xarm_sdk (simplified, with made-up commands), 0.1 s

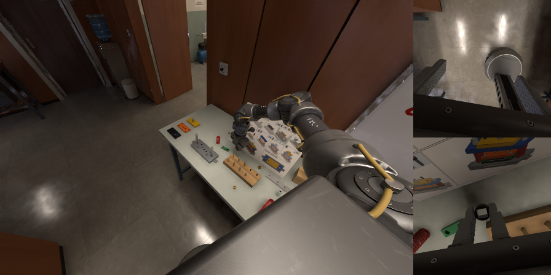R 535 -493 59, 3 -14 -99, -99 -16 -1, 22. L 466 429 470, 0 0 -100, 0 -100 0, 110. Base. Head -28 46. Camera 121 -38 753, 61 -33 -72, -47 -88 0
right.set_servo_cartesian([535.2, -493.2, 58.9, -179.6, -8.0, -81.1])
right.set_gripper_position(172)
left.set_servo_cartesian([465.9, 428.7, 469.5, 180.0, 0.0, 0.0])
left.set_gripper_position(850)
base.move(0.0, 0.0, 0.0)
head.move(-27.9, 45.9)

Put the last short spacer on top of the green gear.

right.set_servo_cartesian([534.8, -489.0, 94.8, -180.1, -4.5, -81.1])
right.set_gripper_position(101)
left.set_servo_cartesian([466.3, 428.8, 469.4, 180.0, 0.0, 0.0])
